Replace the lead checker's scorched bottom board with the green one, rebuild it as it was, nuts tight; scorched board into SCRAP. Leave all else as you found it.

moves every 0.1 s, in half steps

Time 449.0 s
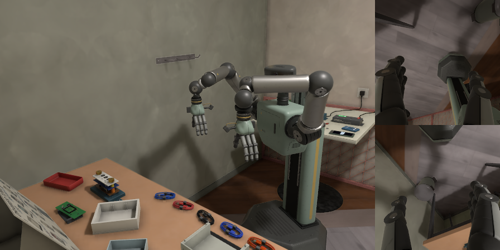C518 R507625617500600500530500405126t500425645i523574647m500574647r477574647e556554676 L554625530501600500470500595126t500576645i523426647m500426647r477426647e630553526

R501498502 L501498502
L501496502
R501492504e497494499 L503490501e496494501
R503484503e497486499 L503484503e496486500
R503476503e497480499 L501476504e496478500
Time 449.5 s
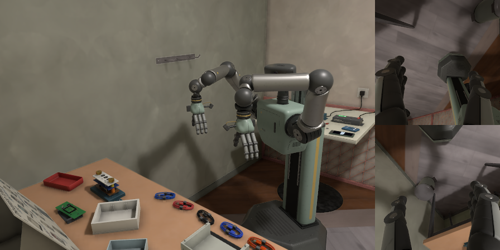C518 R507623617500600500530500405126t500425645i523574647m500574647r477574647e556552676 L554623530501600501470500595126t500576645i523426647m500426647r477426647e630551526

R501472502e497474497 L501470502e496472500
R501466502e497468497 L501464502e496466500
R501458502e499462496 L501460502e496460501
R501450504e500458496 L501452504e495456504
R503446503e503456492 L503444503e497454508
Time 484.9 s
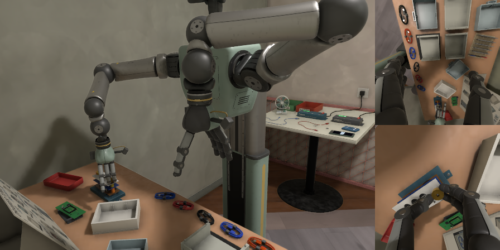C518 R408640507500600500539500408016t500483644i523512645m500517646r477589640e400537572 L506578407500600500422500438126t500576645i523426647m500426647r477426647e578497400

R505498496500384500500
R506498498499384498500e498484484
R506498500499384498500
R507498502500384500500
R507498502500384500500e499480485
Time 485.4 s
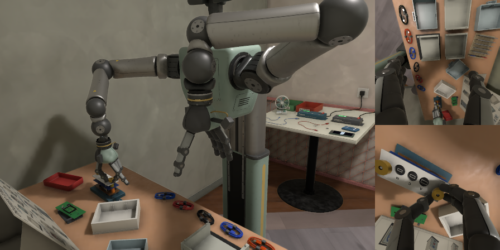C518 R410639505500600500600500493016t500484644i523512645m500518647r477588641e400533569 L506577407500600500422500438126t500576645i523426647m500426647r477426647e578498400

R506498504500384500500
R504498505500384500500
R505498507500382500500e500480494
R503498507499382498500e501476491
R501498508499382498500e500494500
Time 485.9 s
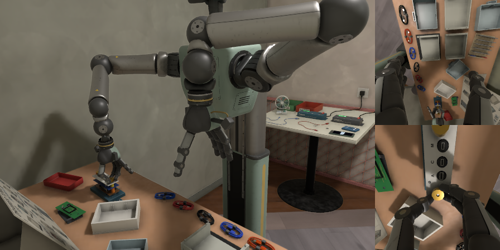C518 R412639506500600500561500579016t500484644i523512645m500518647r477588641e400527566 L506578407500600500422500438126t500576645i523426647m500426647r477426647e578497400

R499498509498384501500e500506506
R499498509498382501500t500507498m500488496e499502509
R497498510498382501500e500502506
R495500508499384498500e500498504
R494500507499390498500e499508509
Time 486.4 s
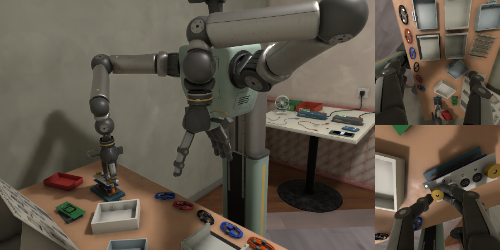C518 R412639508500600500447500585016t500483645i523512645m500517647r477588641e400527569 L506577407500600500422500438126t500576645i523426647m500426647r477426647e578497399

R494498502498434501500e499512509
R496498500498478501500
R497500499
hold
Rt500507497i500499499m500492497
Rt500502499i500499500m500497499
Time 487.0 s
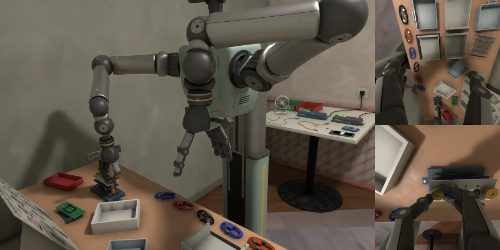C518 R412639508501600500424500565017t500483645i523512644m500517647r477588641e400529570 L506578407500600500422500438126t500576645i523426647m500426647r477426647e578497399

R497498499500504500500t500499500i500501500m500501500r500501500
R497498499500508500500
R499498498499512503500t500499500i500501500m500501500
R500498500499514503500t500499500i500502500
R500496500500520500500t500497500i500504500m500502500r500499501
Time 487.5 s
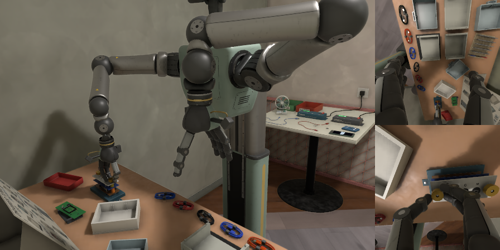C518 R411639508500600500430500571022t500480645i523513645m500520647r477588640e400529570 L506578407500600500422500438126t500576645i523426647m500426647r477426647e578497399

R502494499500546500500t500494500i500507501m500505500r500504497
R503492497500576500500t500493499i500508501r500509493
R503494497500598500500t500496500m500503500r500510492
R500496496501612502500t500499500i500505501r500509493
R500498496501618502500m500500499r500507495e500514496 Le494500500
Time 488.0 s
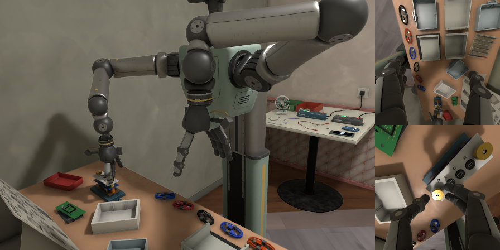C518 R411638507500600500504500600032t500474645i523522646m500524647r477594636e400532571 L506578407500600500422500438126t500576645i523426647m500426647r477426647e578497399

R500498494501618502500r500505496
R499500496501618502500
R497500497500618500500r500505495
R496498500500618500500r500505496e501516502
R496498500501616502500
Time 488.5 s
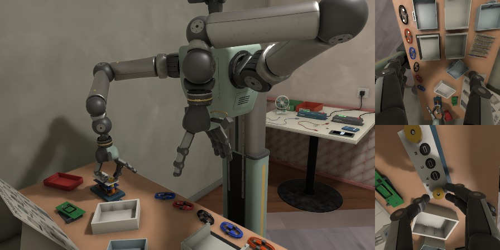C518 R410638505500600500591500541031t500475645i523523646m500524646r477601630e400537571 L506577407500600500422500438126t500576645i523426647m500426647r477426647e578497400

R494500502501618502500
R494500502501616502500e501510502
R495498504501618502500
R496498506501618502500e499494498
R497498508500618500500
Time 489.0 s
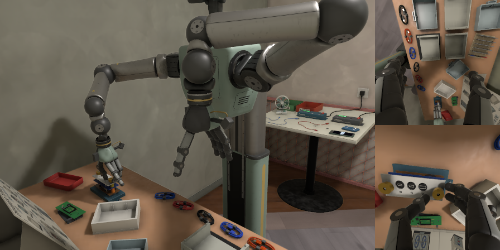C518 R409638506500600501578500437031t500475645i523523646m500524646r477602629e400539572 L506578407500600500422500438126t500576645i523426647m500426647r477426647e578497400

R498498505498618501500e500502506
R499500509501618502500e500502506
R499498509501618502500e500496500
R501498508501616502500e500502506
R503500507500616500500e501510508
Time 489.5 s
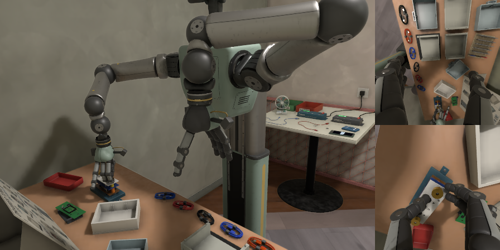C518 R408638508500600500479500402031t500475645i523523646m500524646r477602629e400539574 L506578407500600500422500438126t500576645i523426647m500426647r477426647e578497399

R505502509500618500500e500500500
R505502507501618502500e499494498
R506504504501616502500e501508502
R508504503500608500500
R506502504500570500500
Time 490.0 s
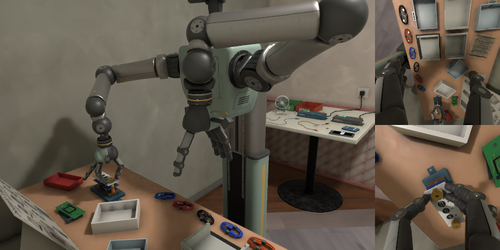C518 R410639508501600500405500468031t500475645i523523646m500523646r477602629e401541576 L506577407500600500422500438126t500576645i523426647m500426647r477426647e578497400

hold
Rm500500501
R501500502500500500500
hold
Rt500502500i500499500m500499500
R501500502500498500500t500505500i500496500m500496500
R501500502500496500500t500508500i500492500m500493500
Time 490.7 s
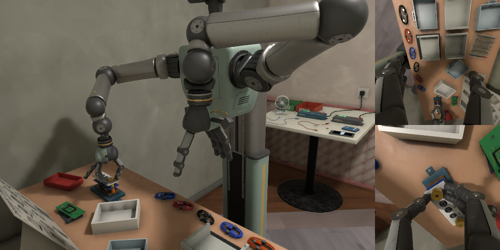C518 R410639509500600500404500471025t500478645i523521646m500521646r477602629e401541576 L506578407500600500422500438126t500576645i523426647m500426647r477426647e578497400

R503500501500494500500t500511500i500490500m500490500
R503498501500492500500t500502500i500499500m500498500
R500498500500488500500t500504498i500499499m500497498r500498502
R500498500498480501500t500507496i500497498m500493497r500495505
R498498501498454501500t500509496i500495498m500492497r500494505
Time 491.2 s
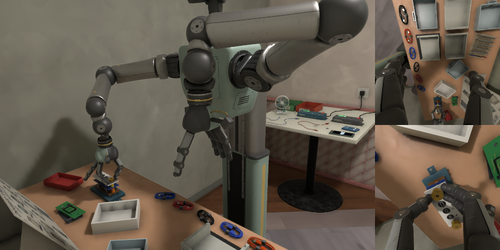C518 R410639509500600500410500457018t500482644i523514645m500518646r477599632e401541576 L506578407500600500422500438126t500576645i523426647m500426647r477426647e578497400

R497498499500426500500t500510496i500494498m500491497r500493505
R497498497499402498500t500509497r500494505
R496498495499390498500i500497499m500490497r500493505e498482488
R498496494500384500500r500493504
R500496494500384500500r500494504
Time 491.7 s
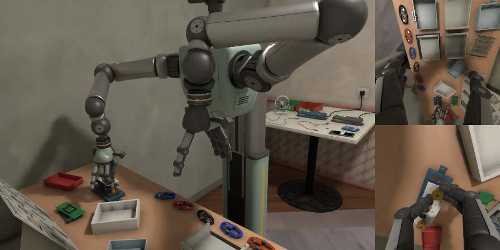C518 R408639508500600500484500401016t500483644i523512644m500517646r477589640e400538574 L506578407500600500422500438126t500576645i523426647m500426647r477426647e578497400

R500498494499384498500t500509497r500494504
R502498495499382498500r500493504e499480485
R505498496500382500500r500496502
R505498496500384500500
R506498498499384498500r500498501
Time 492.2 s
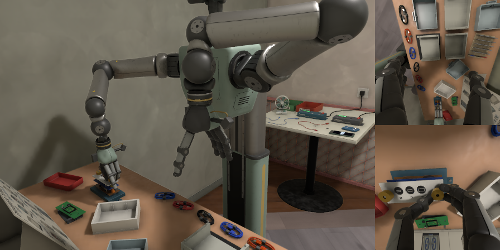C518 R409639506500600500581500441016t500483644i523512645m500517646r477583643e400534570 L506578407500600500422500438126t500576645i523426647m500426647r477426647e578497400

R506498500499384498500e499480485
R506498500500384500500
R507498502500384500500
R508498503500382500500e500480489
R507498506500382500500
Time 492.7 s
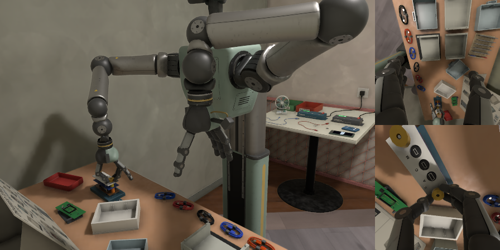C518 R411639505500600500589500546016t500484644i523513645m500518647r477581644e400529567 L506578407500600500422500438126t500576645i523426647m500426647r477426647e578497400

R505498507499382498500
R503498507499384498500e500498500
R501498508500384500500
R499498509498384501500e501502502
R499498509498382501500e500504506
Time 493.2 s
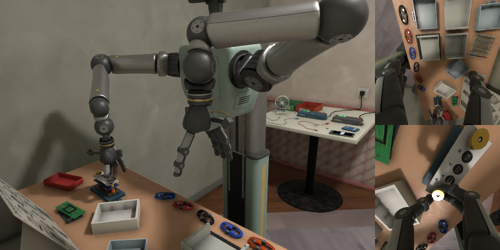C518 R412639507500600500499500600016t500484644i523513645m500518647r477581644e400527567 L506578407500600500422500438126t500576645i523426647m500426647r477426647e578497399

R497498510499384498500m500488496r500499500e499498509
R495498508499386498500e500506506
R494498507498392501500e500506506
R495498504498432501500m500489496r500498501
hold
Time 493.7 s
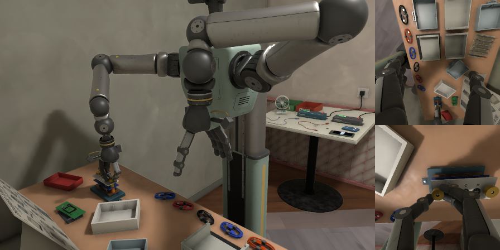C518 R412639508500600500425500567016t500483644i523512644m500517647r477580644e400527569 L506577407500600500422500438126t500576645i523426647m500426647r477426647e578497400

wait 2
Rt500504499i500499500m500495499
R497498499498504501500t500500501i500500501m500499500r500501500
R497498499498508501500t500499500i500501500m500501500
R497498499500510500500
R497498499500514500500t500500499i500502499m500501499
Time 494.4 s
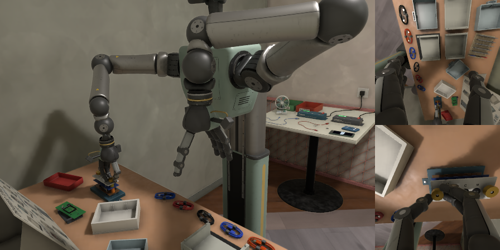C518 R412639508500600500426500567019t500481645i523513645m500519647r477579645e400528569 L506577407500600500422500438126t500576645i523426647m500426647r477426647e578497400

R499496498500522500500t500499499i500502500
R501494497501548502500t500496499i500506500m500505499r500501499
R503492497501576502500t500494499i500507501m500506500r500510494
R503494497500598500500t500494500i500507502r500513492
R501496497498610501500t500497501i500505502m500501501r500514492e501512502 Le495500498
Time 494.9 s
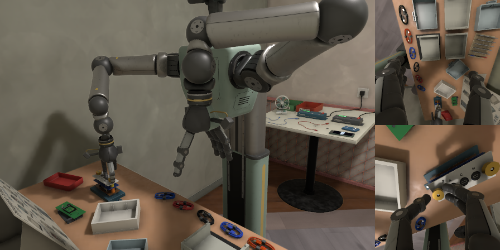C518 R412638507500600500472500596031t500476644i523520645m500524646r477586641e400530570 L506578407500600500422500438126t500576645i523426647m500426647r477426647e578497400

R501498497501616502500m500499500r500513491
R500498496501616502500i500502500r500511492
R499500496501616502500r500507494
R496500495500616500500i500501500
R495500498500618500500r500502498e500514500
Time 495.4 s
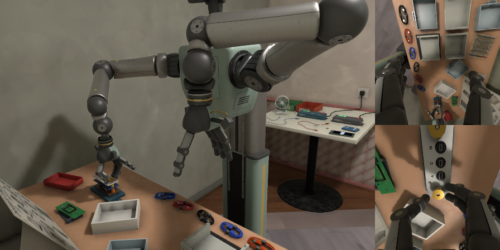C518 R411638506500600500564500577031t500475645i523523646m500524646r477601631e400535571 L506578407500600500422500438126t500576645i523426647m500426647r477426647e578497399

R496498500501618502500
R496498501501616502500r500501499
R494498502501616502500
R495498504501616502500e501514504
R496500506500616500500
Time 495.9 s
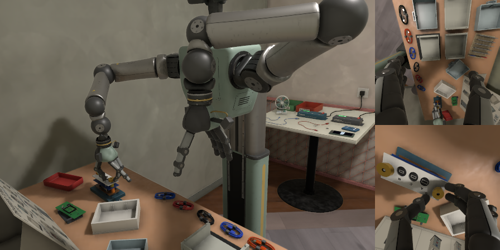C518 R409638505500600500597500477031t500475645i523523646m500524646r477602629e400539572 L506577407500600500422500438126t500576645i523426647m500426647r477426647e578497399

R497500508500618500500e500498500
R497500508501616502500e499490503
R498496507501616502500
R501498508501616502500e501510508
R501500508501616502500e500494504
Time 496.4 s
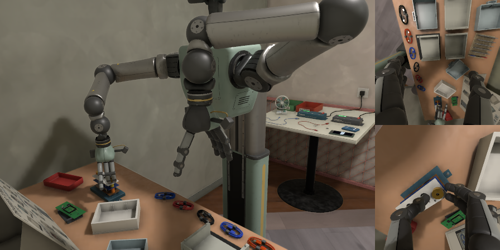C518 R408638507500600501513501401031t500475645i523523646m500524646r477602629e400540574 L506578407500600500422500438126t500576645i523426647m500426647r477426647e578497399

R503498507500616500500e500492504
R505500507500616500500e501506502
R507504508501618502500e501514504
R507506506501616502500
R506504504501608502500
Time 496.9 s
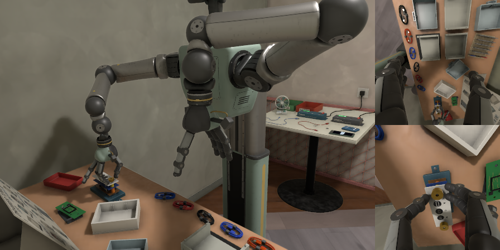C518 R409639508500600500418500443031t500475645i523523646m500524646r477602629e401541576 L506577407500600500422500438126t500576645i523426647m500426647r477426647e578497399

R505502502500566500500
R503500503500526500500
hold
hold
R501500502498498501500t500503499i500499500m500499500
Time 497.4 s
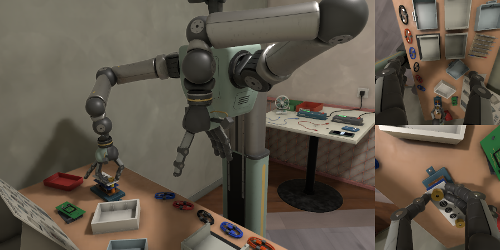C518 R410639509500600500404500471030t500475645i523523646m500523646r477602629e401543576 L506578407500600500422500438126t500576645i523426647m500426647r477426647e578497399

R500500500498496501500t500506499i500495500m500496500
R501498502500494500500t500509499i500492500m500493500
R501498502500490500500t500511500i500489500m500490500
R501498502500488500500t500502500i500499500m500499500
R500498500500480500500t500503499i500499499m500498499r500497503
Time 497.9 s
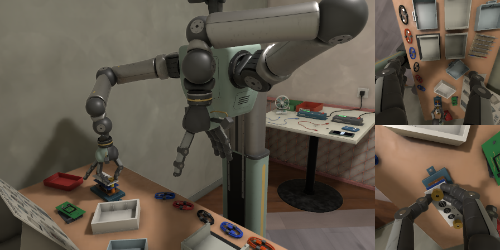C518 R410639509500600500407500464019t500482645i523514647m500518647r477602629e401543577 L506578407500600500422500438126t500576645i523426647m500426647r477426647e578497399

R498500501500454500500t500507496i500498498m500495497r500494505
R497500499500426500500t500509496i500495498m500493497e498490490
R497498497499402498500t500510496i500494498m500491497r500494505
R496498495499390498500t500509497m500491498r500494505e498484488
R496498495497386499500r500493505
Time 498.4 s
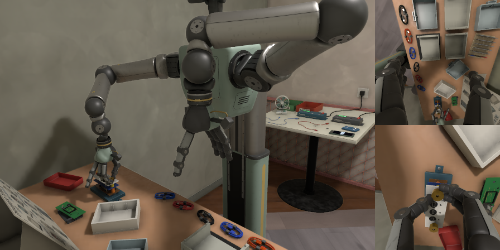C518 R409639508500600500454500411017t500483644i523512645m500518646r477595635e400540575 L506578407500600500422500438126t500576645i523426647m500426647r477426647e578497399

R498496494497382499500r500493505
R500496496500384500500i500498499e498482484
R502498495500384500500m500491497r500495503
R502498495500384500500
R503498497499382498500e499478481
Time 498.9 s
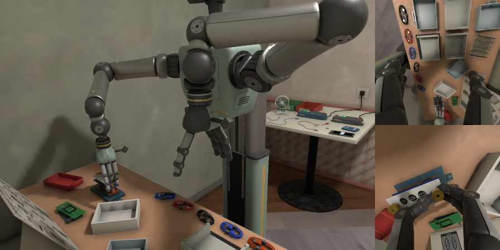C518 R409639506500600500558500419017t500483644i523512645m500518646r477586641e400536572 L506578407500600500422500438126t500576645i523426647m500426647r477426647e578497399

R506498498499384498500t500509497i500497499m500490497r500497501
R506498500500384500500
R506498500500384500500i500496499r500497502
R507498502500382500500r500495502e501484485
R506498504499384498500
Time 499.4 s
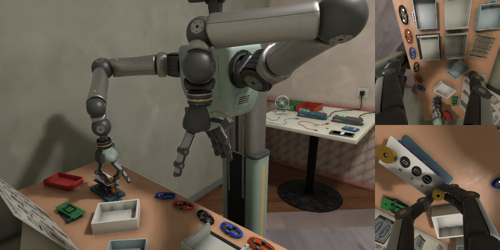C518 R410639505500600500599500514017t500484644i523512645m500519647r477582644e400531568 L506578407500600500422500438126t500576645i523426647m500426647r477426647e578497399

R506498504499382498500m500489496r500498501e500476489
R505498507500382500500r500498501
R505498507498384501500e500492500
R503498507497384499500e500504506
R501496508500384500500
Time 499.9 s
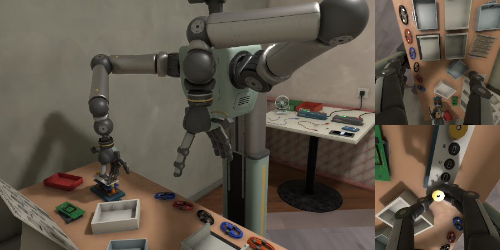C518 R412639506500600500531500595017t500484644i523512645m500518647r477578645e400528567 L506578407500600500422500438126t500576645i523426647m500426647r477426647e578497399

R499496509500384500500e500502504
R497494510500382500500e499500509
R497492508497384499500
R496490506497392499500e500500511
R495490504500432500500e499508509
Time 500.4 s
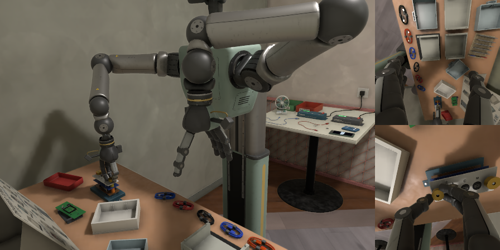C518 R412639508500600500432500573017t500483645i523511645m500518647r477578645e400527569 L506578407500600500422500438126t500576645i523426647m500426647r477426647e578497399

R496494501501476502500e499500498
R498494501
Ri500499499
R498494501498502501500t500507497m500492497
Rt500502499i500499500m500497499
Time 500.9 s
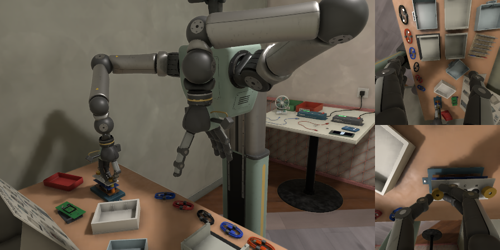C518 R412638508500600501424500565017t500483645i523511645m500518647r477578645e400527569 L506578407500600500422500438126t500576645i523426647m500426647r477426647e578497399

R498494501498504501500t500499500i500500501m500501500
R500494500498508501500i500501500
R500496500500512500500m500501500
R500498500500514500500t500499500i500502500m500501500
R500498500500520500500t500497500i500504500m500503500
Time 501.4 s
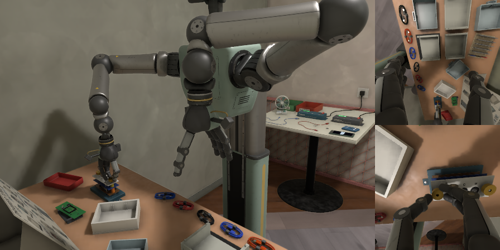C518 R411638508500600500429500570022t500480645i523512645m500520647r477578645e400527570 L506578407500600500422500438126t500576645i523426647m500426647r477426647e578497399

R502494499500546500500t500494500i500508501m500506500r500508496
R504492499500574500500t500493499i500509501m500505500r500514492
R503494497501598502500t500496500m500502500r500516491
R503498497501610502500t500499500i500505501m500499500r500515490
R500500496500614500500r500512491e499514498
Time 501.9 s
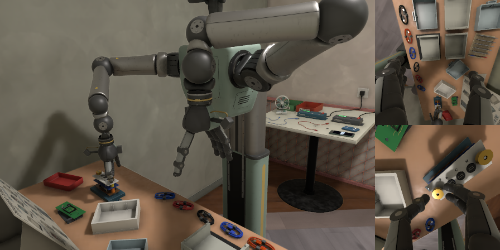C518 R412637507500600500493500600032t500474645i523522646m500524647r477594636e400531571 L506578407500600500422500438126t500576645i523426647m500426647r477426647e578497399

R499500496500618500500
R499500496501618502500r500505496
R499500498501618502500
R495500498501616502500e500512500
R494500500500616500500
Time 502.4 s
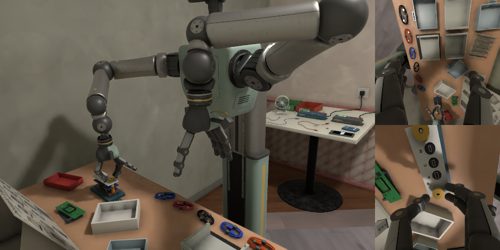C518 R411637506500600500586500551030t500475645i523523646m500523647r477602630e400535571 L506578407500600500422500438126t500576645i523426647m500426647r477426647e578497399

R494498500500618500500
R494498502501618502500
R496500506501618502500e501516504
R496500506500616500500e500498500
R498500505500616500500e499490498
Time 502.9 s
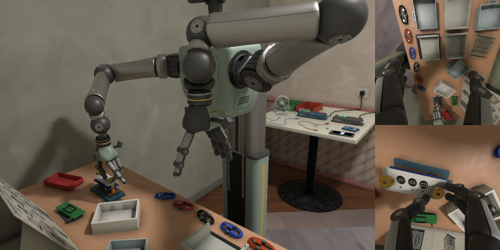C518 R409637506500600500585500447030t500475645i523523646m500523647r477602630e400538573 L506577407500600500422500438126t500576645i523426647m500426647r477426647e578497399

R498500507501618502500
R498500507501618502500r500501499
R501500508500616500500e500500506
R502500510501618502500e500494504
R501498508501618502500e500502506
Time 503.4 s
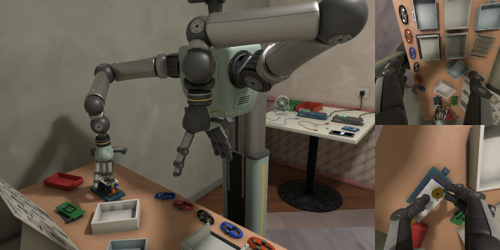C518 R408637507500600500490500400030t500475645i523523646m500523647r477601630e400538575 L506577407500600500422500438126t500576645i523426647m500426647r477426647e578497399

R505502509500616500500e501512504
R507504506501618502500e501514504
R508506505501618502500e502520506
R508506505500608500500e502518506
R503502503500568500500
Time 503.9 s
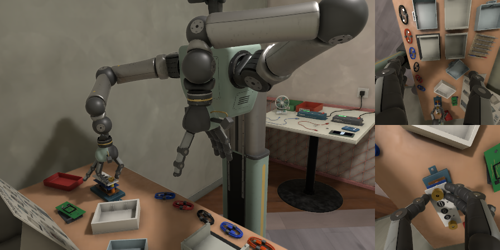C518 R410639509500600500412500453030t500475645i523523646m500523647r477601630e401542577 L506578407500600500422500438126t500576645i523426647m500426647r477426647e578497399

hold
hold
hold
Rt500504500i500497500m500496500
R503500501500496500500t500507500i500494500m500493500
R501500502500494500500t500510500i500490500m500490500
